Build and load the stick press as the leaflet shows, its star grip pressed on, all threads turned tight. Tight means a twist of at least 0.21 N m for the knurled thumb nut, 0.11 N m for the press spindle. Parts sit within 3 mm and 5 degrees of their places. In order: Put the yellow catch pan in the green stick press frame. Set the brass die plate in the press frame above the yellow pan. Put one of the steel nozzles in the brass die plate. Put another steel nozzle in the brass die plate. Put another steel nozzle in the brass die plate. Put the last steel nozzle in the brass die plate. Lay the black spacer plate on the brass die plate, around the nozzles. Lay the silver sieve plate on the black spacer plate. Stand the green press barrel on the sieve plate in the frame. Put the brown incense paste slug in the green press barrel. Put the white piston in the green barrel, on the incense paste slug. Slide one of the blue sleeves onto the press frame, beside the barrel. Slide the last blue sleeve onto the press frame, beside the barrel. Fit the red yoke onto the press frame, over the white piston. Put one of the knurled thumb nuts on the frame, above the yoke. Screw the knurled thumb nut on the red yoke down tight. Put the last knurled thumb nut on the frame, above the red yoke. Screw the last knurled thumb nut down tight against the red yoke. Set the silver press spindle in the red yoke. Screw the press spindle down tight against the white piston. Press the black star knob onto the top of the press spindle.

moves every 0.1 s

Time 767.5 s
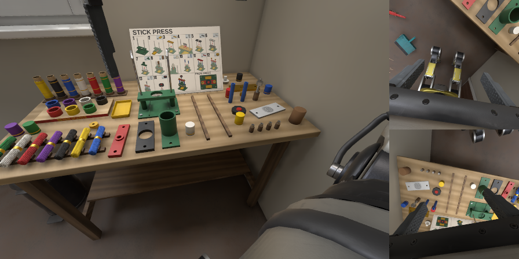C541 R534502348500600500419500442110e581480304 L462520294500600500581500558110e420478236 E465541

hold
R500498500 L500498500
R500494500e500494500 L500494500e500494500
R500488500e501488500 L500488500e500487500
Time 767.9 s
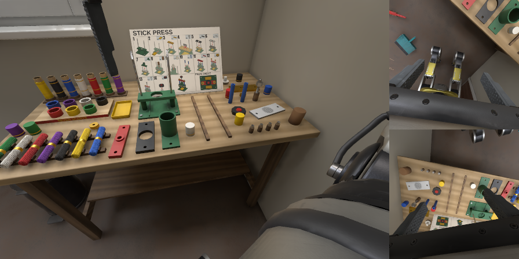C541 R534502348500600500419500442110e581481304 L462520294500600500581500558110e420478236 E465541

R500483500e501482500 L500483500e500482500
R500479500e499479500 L500478500e500480500
R500474500e497477499 L500474500e501478500
R500476500e498478500 L500477500e501479500
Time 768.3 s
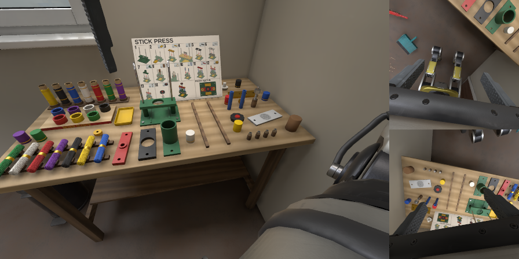C541 R534500348500600500419500442110e580481304 L462519294500600500581500558110e421479236 E465541

R500479500e500480500 L501480500e500480500
R500481500e501480500 L500481500e500480500
R500480500e500480500 L500480500e500480500
R500480500e500480500 L500479500e500480500
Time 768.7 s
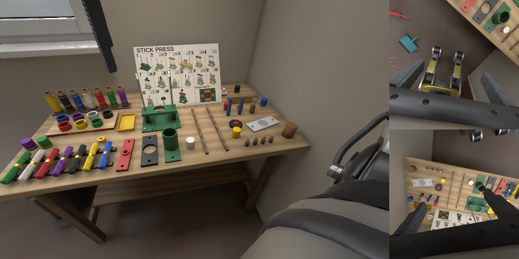C541 R534500348500600500419500442110e580481304 L462519294500600500581500558110e421478236 E465541

R500480500e500480500 L500479500e500480500
R500480500e500480500 L500480500e500480500
R500480500e500480500 L500480500e500480500
R500480500e500480500 L500481500e500480500
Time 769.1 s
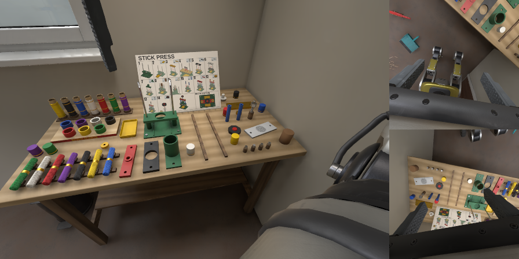C541 R534500348500600500419500442110e580481304 L462518294500600500581500558110e421478236 E465541

R500481500e501480500 L500482500e500480500
R500481500e500480500 L500480500e500480500
R500480500e500480500 L500480500e500480500
R500480500e500480500 L500480500e500480500
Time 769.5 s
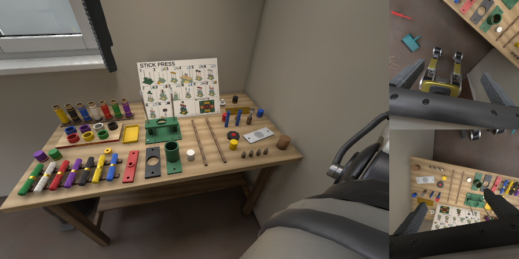C541 R534500348500600500419500442110e580481304 L462519294500600500581500558110e421478236 E465541

R500483500e501481500 L500483500e499481500
R500488500e504484501 L500488500e498483500
R500494500e503491501 L500494500e498490500
hold
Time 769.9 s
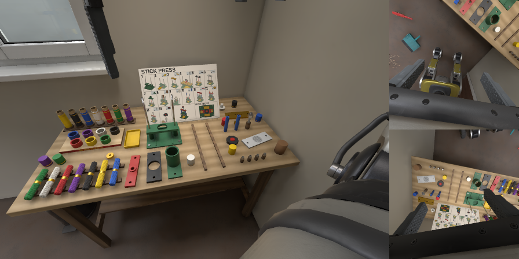C541 R534502348500600500419500442110e581481304 L462521294500600500581500558110e420478236 E465541

hold
hold
hold
hold
E510504
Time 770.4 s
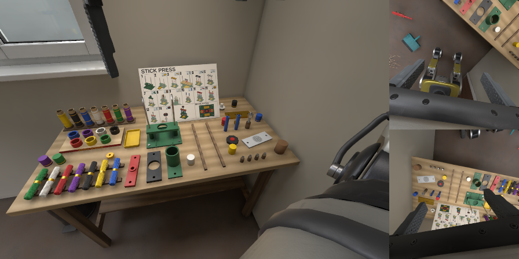C541 R534502347500600500419500442110e581481304 L462520294500600500581500558110e420478236 E465541

E535515
E568528
E596539
E608544
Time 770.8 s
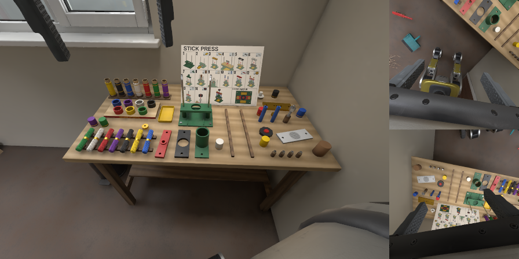C548 R567500334500600500405500468110e600478279 L483518304500600500595500532110e426475261 E482548

E600541
E573530
hold
hold
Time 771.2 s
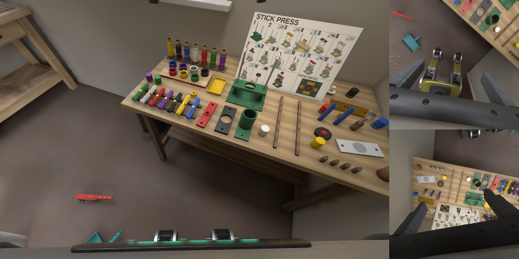C555 R595497311500600500400500499110e610476249 L506516308500600500600500502110e439473285 E499555

hold
hold
hold
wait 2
B504500496
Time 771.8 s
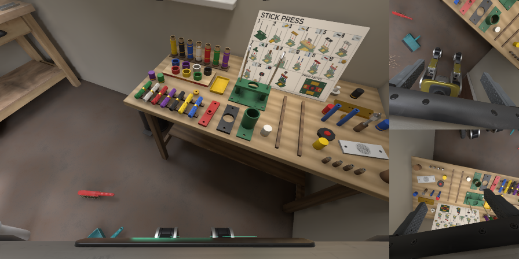C555 R596497311500600500400500500110e610476248 L507516308500600500600500500110e439473285 E500555

B515500485
B530499470
B544498456
R502502503 B552498448
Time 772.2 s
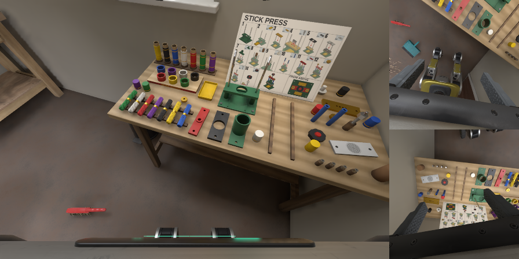C555 R596497310500600500400500500110e609476247 L507516308500600500600500500110e438473281 E500555

B554498446
L501500500 B549498450
R500499499 L501500499 B540498459
B527499473
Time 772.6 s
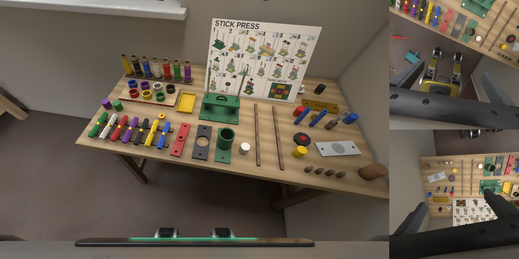C555 R596497310500600500400500500110e609476247 L507516308500600500600500501110e439473283 E500555

B512499488
R498499498 L498499497 B509500493
B519500488
B535499479
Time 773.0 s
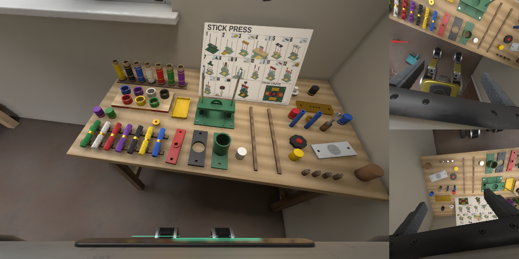C555 R596497310500600501400500500110e610476248 L507515308500600501600500500110e439473284 E500555

R501502505 L501502506 B547499472
B554499468
B553499467
B547498471
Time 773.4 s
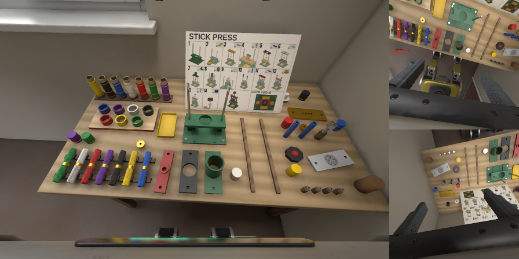C555 R596497310500600500400500500110e610476246 L507516308500600500600500500110e439473282 E500555

R501500499 B536499478
B521500487
R499499498
hold
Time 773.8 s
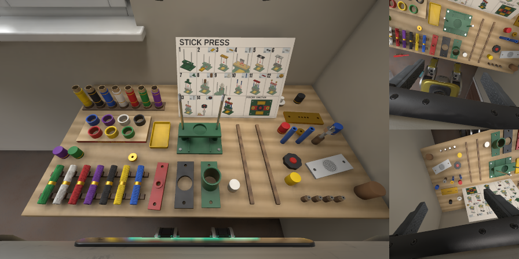C555 R596497311500600500400500500110e610476248 L507516308500600500600500500110e439473286 E500555

hold
hold
hold
hold
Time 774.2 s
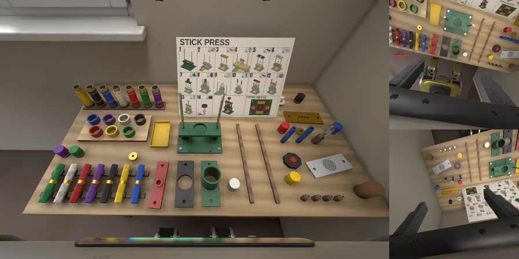C555 R596497311500600500400500500110e610476248 L507516308500600500600500500110e439473285 E500555

hold
hold
L497501502500499500500
L491504503499497499500e491505504
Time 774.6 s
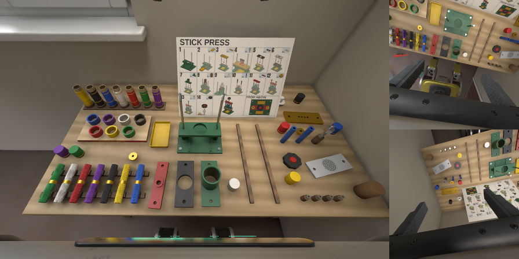C555 R596497311500600500400500500110e610476248 L506516308500600500600500502110e439473285 E500555

L485507506498494499500e483511508
L478510509498491498500e477516511
L472514510498488498500e470521511
L466517511497485498500e465526510
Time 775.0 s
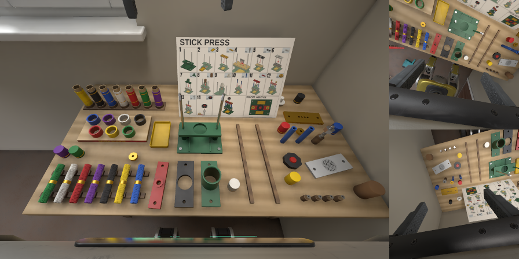C555 R596497311500600500400500500110e610476248 L495521312504600497598497517110e429480290 E500555

L461521511497483498500e461531509
L458526511498481498500e458536505
L454530509498478499500e456539500
L452532507498476499500e456541494
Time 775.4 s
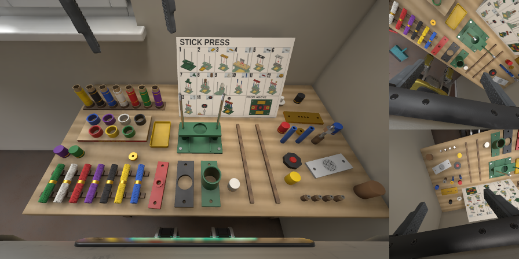C555 R596497311500600500400500500110e610476248 L476533316508600495588495547110e410495292 E500555

L452533504499476500500e458540488
L452534500499475502500e461539483
L453533496500475503500e465535479
L456530493500476503500e468532475
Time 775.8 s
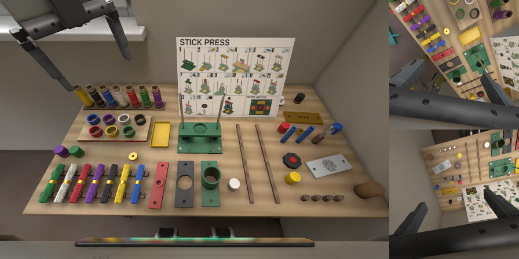C555 R596497311500600500400500500110e610476248 L455548316507600498564497577110e392513284 E500555

L460527491500478504500e474527475
L465524490500481504500e479520475
L471519490501484504500e483515477
L477513491501487504500e488511482
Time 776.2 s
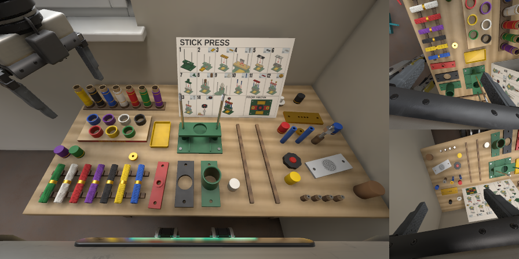C555 R596498311500600500400500500110e610476248 L440558311502600500540499592110e382523273 E500555

L484509493500491503500
L492505496500495502500
L498502499
hold
L500500500
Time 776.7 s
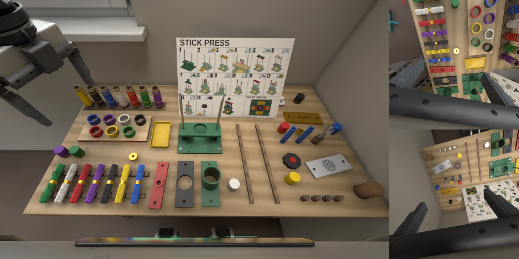C555 R596498311500600500400500500110e610476248 L437560310500600500534500594110e380524269 E500555

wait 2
R501500499500501500500
R504501498500503500500
R508502495501505500500
R512503493501507500500
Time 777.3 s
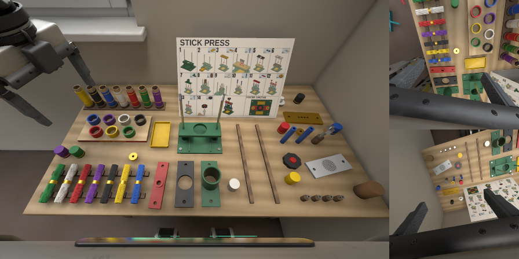C555 R598498309500600500400500504110e611477247 L437560310500600500534500594110e380524269 E500555

R516503491502510500500
R519505489502512500500e508507484
R521508486502514501500e509509482
R522511485502515501500e511512481
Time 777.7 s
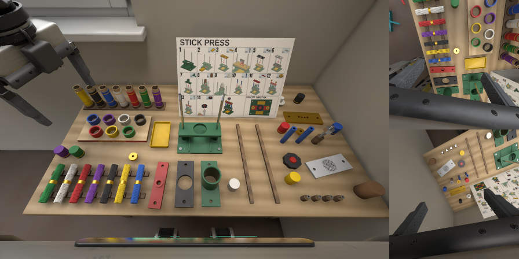C555 R606500305499600503402499522110e615480240 L437560310500600500534500594110e380524269 E500555

R523513485501516502500e512515482
R522516485501518502500e513518482
R521520485501518503500e514522482
R518524487501518504500e514525483
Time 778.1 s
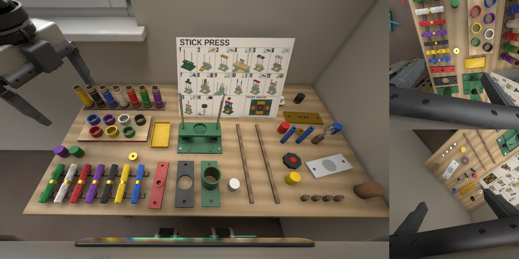C555 R616508298497600506412494547110e621488232 L437560310500600500534500594110e380524269 E500555

R515527489501518504500e514528486
R511529492501517504500e513530489
R506530496500516504500e512531493
R501532500499515505500e511531498
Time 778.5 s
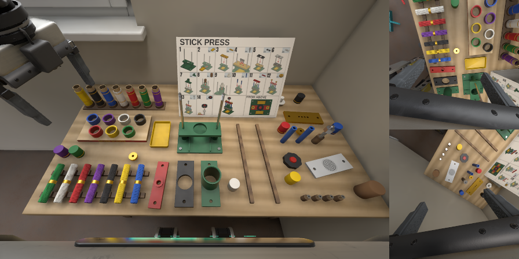C555 R621520294492599509428488568110e627502227 L437560310500600500534500594110e380524269 E500555

R495534505499514505500e511534504
R488534509499513505500e509532509
R480534513498511505500e507530514
R473534516496510505500e506530521
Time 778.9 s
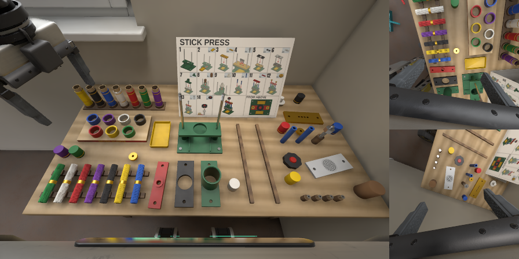C555 R616535298486599509444485581110e631516230 L437560310500600500534500594110e380524269 E500555

R468532518496509504500e505527526
R463529518495508503500e501523528
R460525516495507502500e499518530 Le500499499
R459522514495506501500
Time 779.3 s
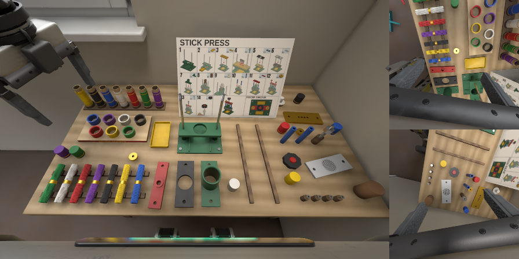C555 R600549306483598504455489589110e632527243 L437560310500600500534500594110e380525269 E500555

R460518512496505499500
R462514510497504497500
R465511507498503496500e493502528
R468509504498503496500e497478516 Le501501499
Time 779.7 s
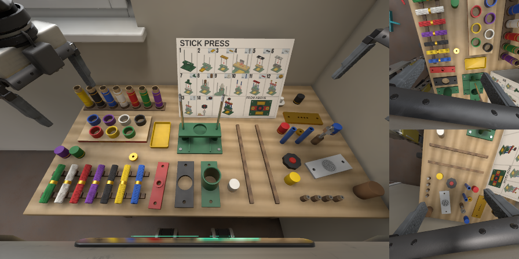C555 R583556310487599499460495592110e628534258 L437560310500600500534500594110e380525269 E500555

R471506502499503495500e497476515
R475506501500502495500e495485517
R480507500500502495500e494492515 Le501500500
R484504500500502496500e493492514
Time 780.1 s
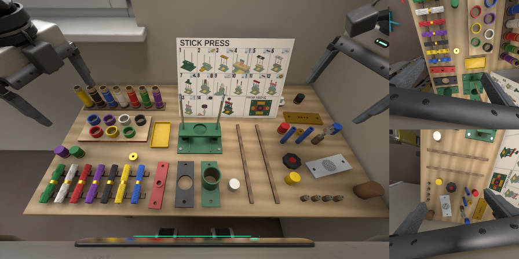C555 R572559311495600499464499593110e626527266 L437560310500600500534500594110e380524269 E500555

R487502499501501497500e494493511
R490502499501501497500e496495508
R494502500
R497501500500501499500
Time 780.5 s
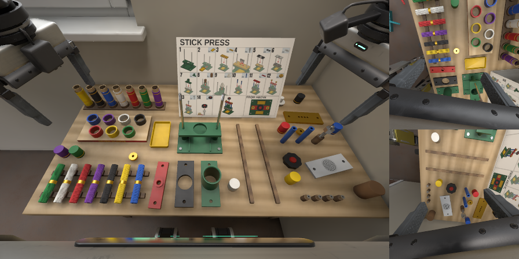C555 R567559310499600500465500594110e624524270 L437560310500600500534500594110e380524269 E500555

hold
hold
R500500500 L503498502500503501500
L506499503500506502497
